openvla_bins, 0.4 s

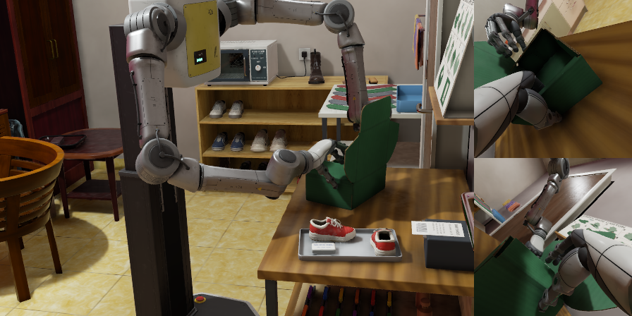R 303 23 1727, 71 48 52, 41 -88 24, 66, tips 9 -11 133, 27 68 139, 8 74 138, -12 67 133. L 424 74 1880, 22 96 17, 61 -27 74, 3, tips 16 -35 135, 23 -53 133, 6 -54 133, -12 -55 132. Base. Camera 673, -5 -95 -30

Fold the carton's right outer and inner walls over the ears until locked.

128 128 128 128 128 128 97 128 128 128 127 122 125 128 118 125 128 125 128 128 128 128 128 128 128 0 128 128 128 128 128 128 128 128 128 128 128 128 128 128 128
